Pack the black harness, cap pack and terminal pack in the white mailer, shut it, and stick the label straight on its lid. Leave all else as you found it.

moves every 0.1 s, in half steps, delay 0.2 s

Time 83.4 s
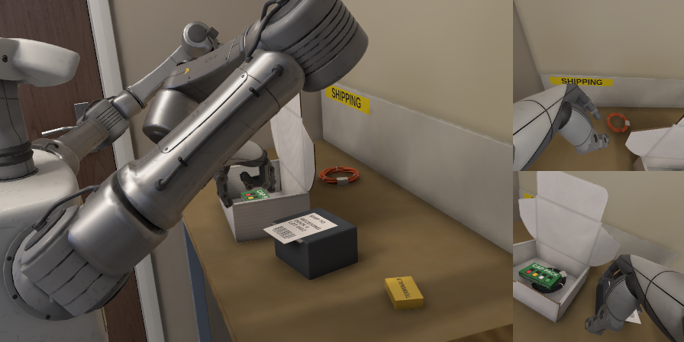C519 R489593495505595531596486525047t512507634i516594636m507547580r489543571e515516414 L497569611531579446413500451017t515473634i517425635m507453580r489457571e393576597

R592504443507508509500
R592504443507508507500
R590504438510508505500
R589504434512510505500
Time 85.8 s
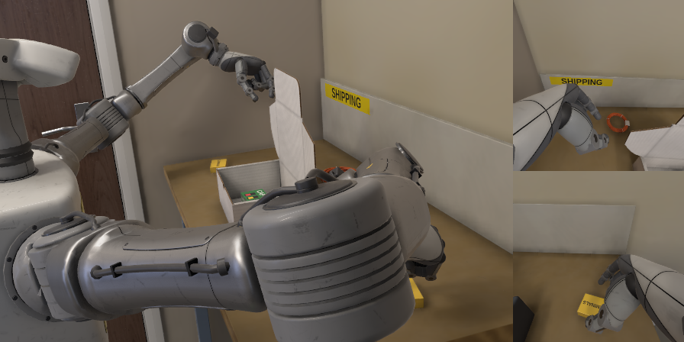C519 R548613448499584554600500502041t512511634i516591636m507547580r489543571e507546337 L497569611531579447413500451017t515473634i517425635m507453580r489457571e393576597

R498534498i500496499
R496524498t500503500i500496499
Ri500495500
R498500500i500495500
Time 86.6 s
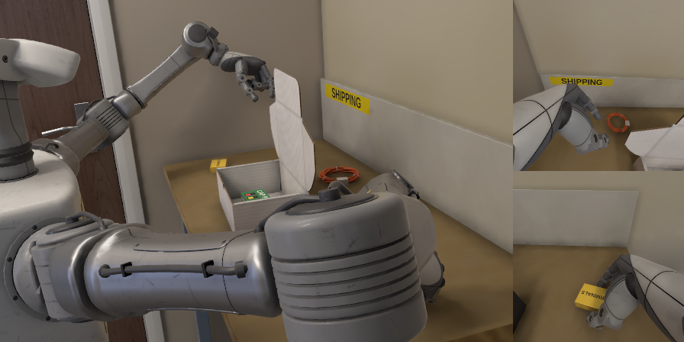C519 R548621448499584554600500502031t513517634i516581635m507547580r489543571e509548339 L497569611531579447413500451017t515473634i517425635m507453580r489457571e393576597

Rt501504500i500496500
Rt501504500i500496500
Rt500501500i500499500
Rt500505499i500495499m500500499r500500499
Rt500509499i501491498m500500496r500500497
Rt500511499i501489498
R498488498t500512499i501489498m500500497r500500497
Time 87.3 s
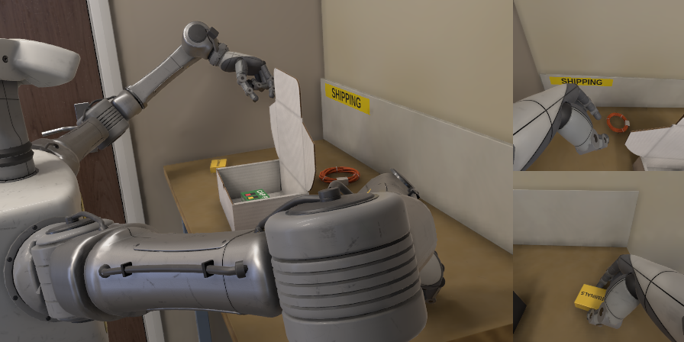C519 R548621448499584554600500502026t514520634i516578635m507547580r489543571e509548339 L497569611531579447413500451017t515473634i517425635m507453580r489457571e393576597

R498472500t500512498i501489498m500500497r500500497
R494452503t500512498i501489498m500500497r500500497
R489440511t500511498m500500497r500500497e494476503
R478432524t500511498i501488498m500500497r500501497
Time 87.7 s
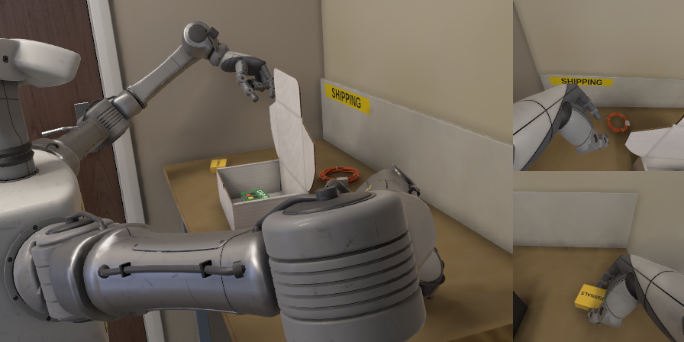C519 R548618448499584554600500502024t514521634i516576635m507547575r489543567e509548338 L497569611531579447413500451017t515473634i517425635m507453580r489457571e393576597

R464430543498498502500t500511498m500500497r500501497
R450438557498496502500t500511498m500500497r500501497
R439452568498494502500t500511498m500501497
R431464572t500511498r500501498
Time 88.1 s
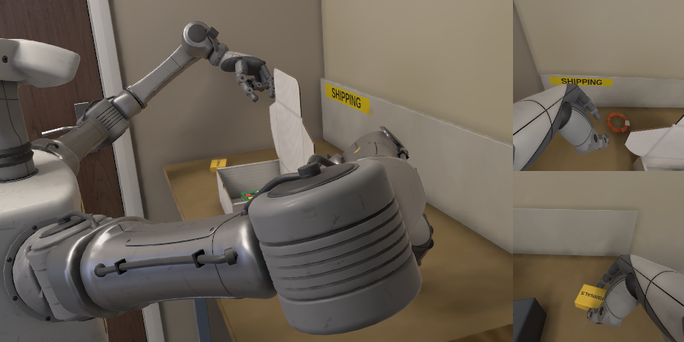C519 R542603454498584554600501503024t514521634i516576635m507547571r489544563e510541343 L497569611531579447413500451017t515473634i517425635m507453580r489457571e393576597

R427470571498496502500t500511498e536466584
R427476571498494500500t500512498m500501499r500502499e533462592
R425478571498494500500t500512498e531464597
R423482571498494500500t500512498e526468603
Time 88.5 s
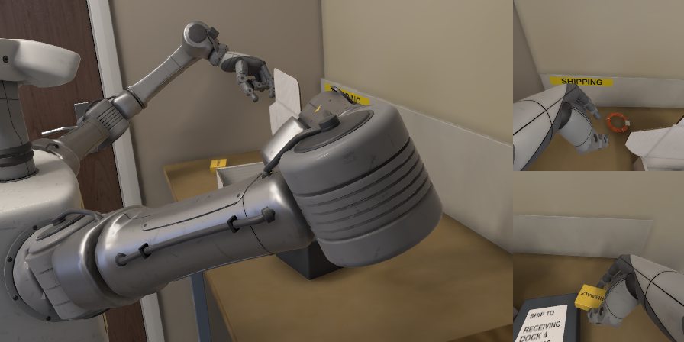C519 R530597468496585553600502506025t514521634i516576635m507548568r489545561e515536355 L497569611530579447413500451017t515473634i517425635m507453580r489457571e393576597

R425484571498494500500t500512498e519470610
R427486573500494498500t500512498e513470614
R430488578500494498500t500512498
R436490580500494500500t500512498
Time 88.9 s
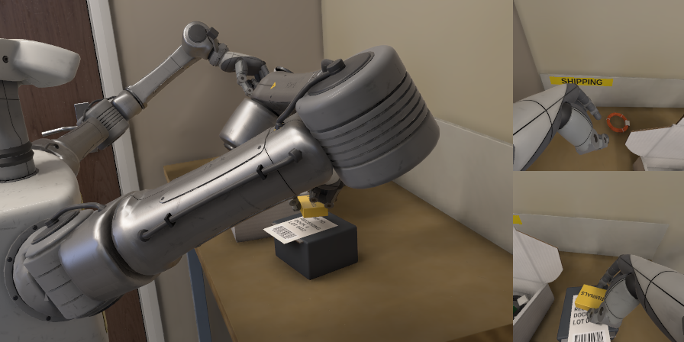C519 R514593483494586551600501510025t514521634i516576635m507549568r489547560e521529376 L497569611531579447413500451017t515473634i517425635m507453580r489457571e393576597

R442492585500494500500t499512498
R449494588500494500500t499512498e487488613
R457498592500494500500t499512498
R466500597500494500500t499512498
